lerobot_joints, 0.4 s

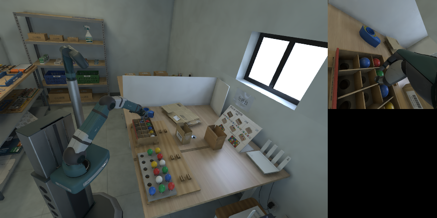R joints -82 43 84 13 -3, 145 687 883, 4 6 -100, 10 99 6, 11, tips 15 29 124, 15 65 125, 7 44 74. Torso joints 559. Base. Camera 692 -426 1761, -27 82 -51, 93 37 10
{"j1.pos": -81.9, "j2.pos": 43.0, "j3.pos": 83.6, "j4.pos": 12.7, "j5.pos": -2.9, "grip.pos": 12, "thumb_x.pos": 15.3, "thumb_y.pos": 28.6, "thumb_z.pos": 124.5, "index_x.pos": 15.4, "index_y.pos": 65.4, "index_z.pos": 125.3, "middle_x.pos": 6.6, "middle_y.pos": 43.9, "middle_z.pos": 74.0, "t1.pos": 559.3, "forward.pos": 0.0, "left.pos": 0.0, "turn_left.pos": 0.0}

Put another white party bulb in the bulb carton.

{"j1.pos": -74.6, "j2.pos": 36.2, "j3.pos": 94.4, "j4.pos": 10.0, "j5.pos": -13.6, "grip.pos": 4, "thumb_x.pos": 15.9, "thumb_y.pos": 34.4, "thumb_z.pos": 122.9, "index_x.pos": 16.0, "index_y.pos": 59.2, "index_z.pos": 123.7, "middle_x.pos": 6.5, "middle_y.pos": 43.5, "middle_z.pos": 71.1, "t1.pos": 559.3, "forward.pos": -0.2, "left.pos": 0.0, "turn_left.pos": 0.0}
